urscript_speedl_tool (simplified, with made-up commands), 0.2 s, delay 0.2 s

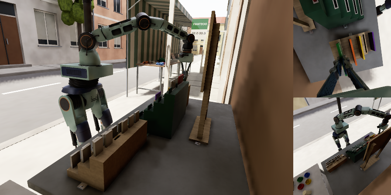R 295 202 1230, 1 100 0, -91 1 41, 6. Base. Camera 422, 1 29 96, 100 -4 0

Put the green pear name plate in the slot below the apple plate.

speedl(in_tool([0.168, 0.022, -0.097, 0.00, 0.00, 0.00]), a=5)
rq_move(255)
set_base([0.000, 0.000, 0.00])
